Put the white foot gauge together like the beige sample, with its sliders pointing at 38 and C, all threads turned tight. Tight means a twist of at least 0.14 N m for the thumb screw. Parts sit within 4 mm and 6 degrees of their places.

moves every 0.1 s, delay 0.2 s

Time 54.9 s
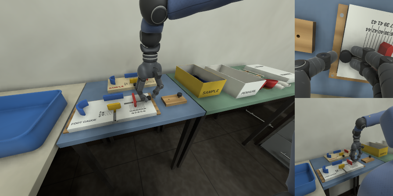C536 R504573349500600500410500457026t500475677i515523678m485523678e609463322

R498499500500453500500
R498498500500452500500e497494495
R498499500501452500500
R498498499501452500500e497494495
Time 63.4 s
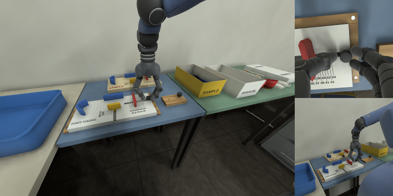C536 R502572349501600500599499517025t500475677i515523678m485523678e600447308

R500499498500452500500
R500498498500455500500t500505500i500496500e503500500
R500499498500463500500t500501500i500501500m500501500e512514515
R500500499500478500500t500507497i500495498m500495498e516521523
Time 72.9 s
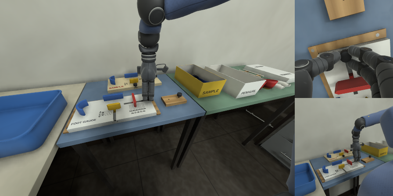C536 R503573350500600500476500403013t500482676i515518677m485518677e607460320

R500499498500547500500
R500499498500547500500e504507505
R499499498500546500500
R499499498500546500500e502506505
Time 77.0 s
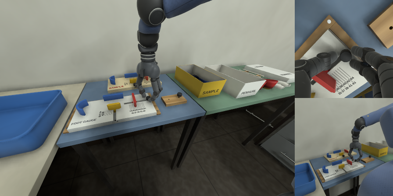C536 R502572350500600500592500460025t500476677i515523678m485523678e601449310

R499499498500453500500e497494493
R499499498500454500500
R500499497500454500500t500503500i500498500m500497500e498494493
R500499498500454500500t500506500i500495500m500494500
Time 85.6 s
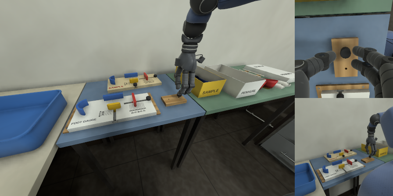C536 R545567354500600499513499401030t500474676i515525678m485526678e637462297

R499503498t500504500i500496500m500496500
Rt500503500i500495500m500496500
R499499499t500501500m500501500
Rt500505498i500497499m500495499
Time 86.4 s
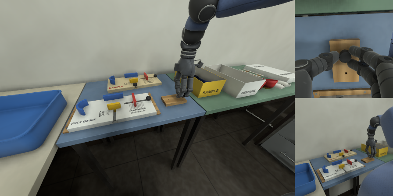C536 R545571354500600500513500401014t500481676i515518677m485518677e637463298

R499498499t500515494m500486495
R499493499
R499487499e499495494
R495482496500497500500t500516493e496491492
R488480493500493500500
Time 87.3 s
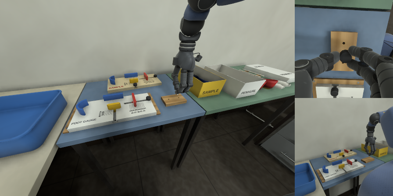C536 R537563350500600500535500406013t500482676i515518677m485517677e631457296

R466499479500456500500e483495510
R465499479500455501500e480491506
R465499479499455501500e480490505
R466499479499456501500e480491504
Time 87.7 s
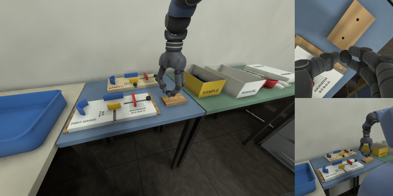C536 R522562342501600501585499448013t500482675i515518677m485517677e622453301

R466499479499455501500e479491504
R466498480500456501500e478491504
R466498480500456501500e477491504
R466499479499455501500e476492504
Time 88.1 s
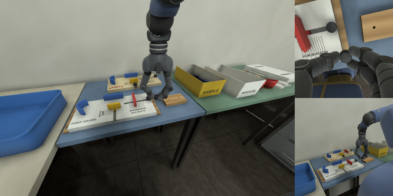C536 R509562334501600500600499505013t500482675i515518677m485517677e613449302

R466499479499456501500e475492503
R466499480500456501500e474492502
R466499480500456501500e473492502
R466499480499456501500e472492501
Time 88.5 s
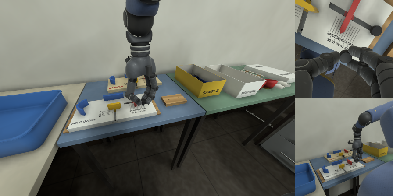C536 R492562325501600500568499573013t500482675i515518677m485517677e597443303

R466500479499456501500e471493501
R466502480500458501500e471494501
R469507482500466501500e471497504
R473513484499475501500e473500508
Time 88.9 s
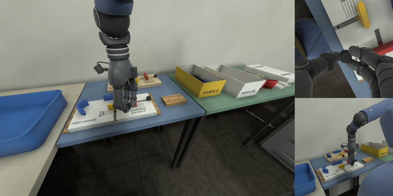C536 R478562316501600500508500600013t500482675i515518677m485517677e582438303

R484515490499487501500e482504511
R494514496500496501500e493506511
R499508498
hold
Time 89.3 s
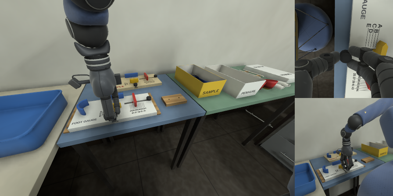C536 R468568311500600500476500597013t500482675i515518677m485517677e573439306

hold
hold
hold
R499502502
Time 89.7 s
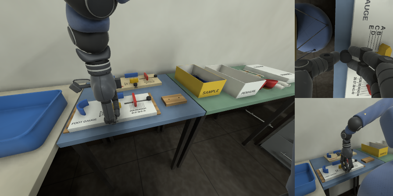C536 R468570311500600500476500597013t500482675i515518677m485517677e573439307

R498504504500500499500
R497503506
R497501507
R497500508501500500500
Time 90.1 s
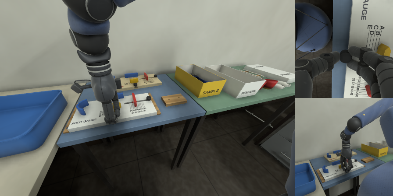C536 R468571313500600500476500597013t500482675i515518677m485517677e572439308

R497500507
R498500504t500519492m500482493
R499501501
R499503499
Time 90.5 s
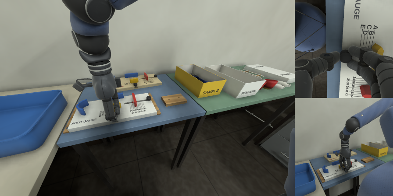C536 R467572316500600500476500597013t500482675i515518677m485517677e571440309

R499503499
hold
R499499499
Ri500487495m500484493
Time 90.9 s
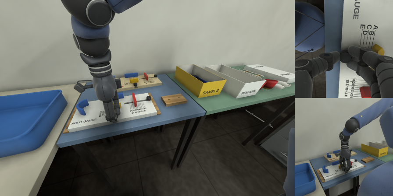C536 R467573316500600500476500597013t500482676i515517677m485517677e570440310

Rt500518492
hold
Ri500488496
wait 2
R499499499500509500500
R499499499500519500500
R498499499500531500500e501504505
R498499500500542500500
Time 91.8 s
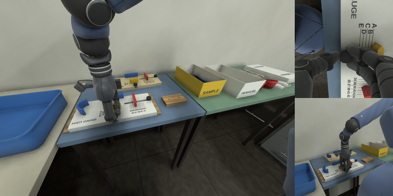C536 R467573316500600501486499599013t500481676i515517677m485517677e570441310

R498499500500546500500
R498499500500547500500t500517493i500489496m500485494e501507510
R498499500500547500500
R499499500500548500500e502507509
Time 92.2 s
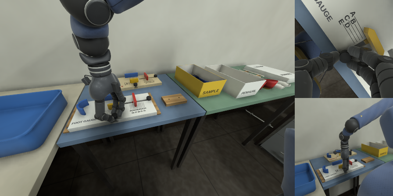C536 R466573316500600501546499589013t500481676i515517677m485516677e571443313

R499499501500548500500
R499499500500547500500
R499499501500547500500e502507509
R500499501500547500500
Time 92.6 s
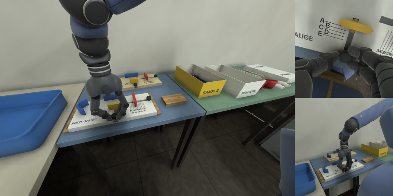C536 R466573317500600500596500527013t500481676i515517677m485516677e572447319

R500499500500547500500
R500499501500547500500e502507508
R500499501500547499500i500490497
R501499500500548499500m500486494
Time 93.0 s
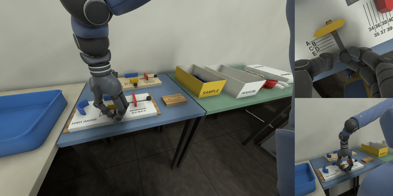C536 R466573317500600500590500457013t500481676i515517677m485517677e572450322

R501499500500547500500t500517493e503508508
R501499500501546500500i500490496
R501499499501548500500e502507507
R501499499500547500500
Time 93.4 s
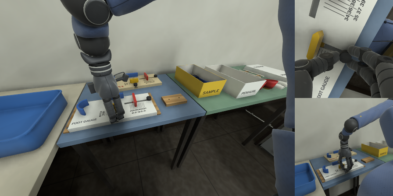C536 R467573317500600500548500412013t500481676i515517677m485517677e573452325

R501499499500547500500e502507507
R500499499500547500500
R500499499500547500500e501507507
R500499499500546500500
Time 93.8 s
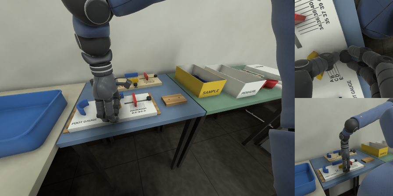C536 R467573317500600500468500405013t500481676i515517677m485517677e574456329

R500499498500547499500e501507506
R500499498500548499500
R499498498500547500500e501507507
R499498498500546500500
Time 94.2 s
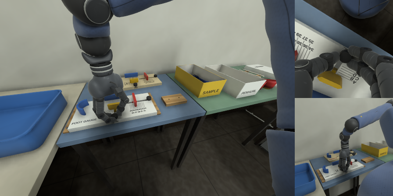C536 R468573317501600500413501450013t500482676i515517677m485517677e574459331

R499499498500546500500e501507506
R499499498500547500500
R499498498500543500500t500509496i500494498m500492497
R499498499500533500500t500501500i500499500m500499500e500504504
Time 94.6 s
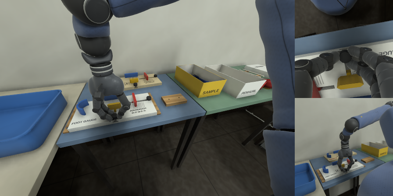C536 R468573317500600500400500509013t500481676i515517677m485517677e574461333

R499499499500521500500t500499500i500501500m500501500
R499499499500510500500t500498500i500503500m500503500
Rt500497500i500504500m500504500
R499499499m500503500
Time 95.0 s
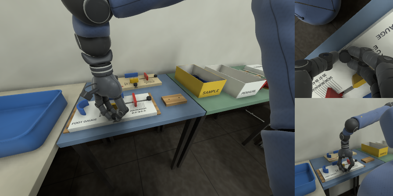C536 R467573316500600500414500551016t500479677i515518677m485518678e574463335

hold
Rt500499500m500501500
Rt500499500i500501500m500502500
Rt500499500
Rt500499500i500502500
R500499499500494500500
R500499499500481500500
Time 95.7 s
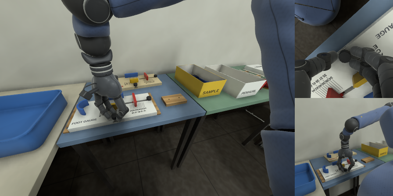C536 R467573316500600500414500551024t500476677i515522677m485523678e574463335

R500499500500468500500e501496496
R499499500500459500500
R499498500501455500500e501494494
R499498501501453500500
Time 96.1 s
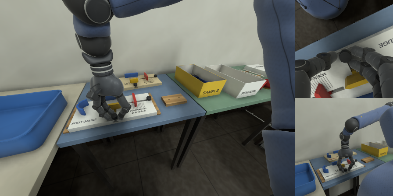C536 R468573317500600500402500518025t500476677i515524678m485523678e574462334

R499498500500452500500e502494493
R499499500500453500500
R499499500500453500500e501494494
R499499500500452500500
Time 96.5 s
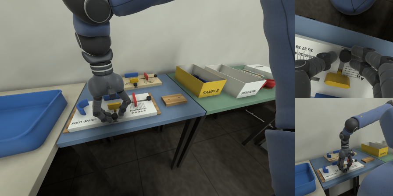C536 R467572317500600500419500442025t500476677i515524678m485523678e574459331

R498499500501452500500e500493493
R498499500501453500500
R498498499500453500500e500494494
R498499499500453500500
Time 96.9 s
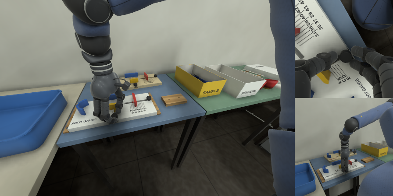C536 R467572318500600500478500402025t500476677i515524678m485523678e574455328

R498499499500453500500e499493493
R498499499500452500500
R498499498500453500500e500493492
R498499498500453500500
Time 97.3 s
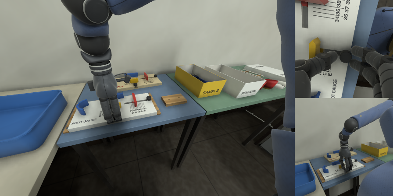C536 R467572318501600500541500409025t500476677i515524678m485523678e573453325

R498498498500453500500
R499499498500453500500e500494493
R499499498500453500500
R499499498500453501500e501493491
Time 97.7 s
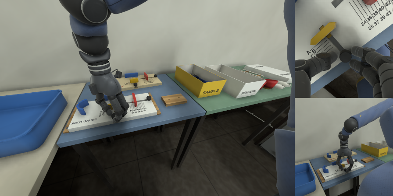C536 R466572317501600500591499458025t500476677i515524678m485523678e572450322

R499499498500452501500
R500499498500453500500
R500499497500453500500e499494492
R500500497500452500500
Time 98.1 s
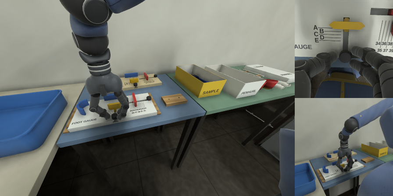C536 R466572317501600500596499529025t500476677i515524678m485523678e572447318

R500499498500452500500t500505500i500496501m500496501e500493491
R500499499500453500500
R500499498500455500500t500505500i500496500m500496500e501494491
R500500498500461500500t500502499i500498499
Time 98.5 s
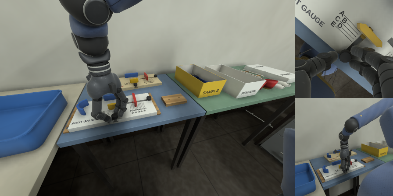C536 R466572316501600500552499585022t500478677i515522678m485522678e571444314

R500499499500471500500t500508496i500494497m500493497
R499499499500491500500t500515494i500489496m500489496
R499499499500512500500t500514494
R498498499500530500500t500512495i500492497e502503506
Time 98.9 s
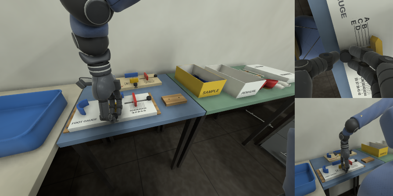C536 R467572316501600500504500600015t500481676i515519677m485519678e570441311

R498498500500542500500
R498499500501547500500t500513495i500491497m500490496e502507509
R498499501501548500500t500515494i500489497m500488496
R499498501500548500500t500516493i500488496m500487495e502507510
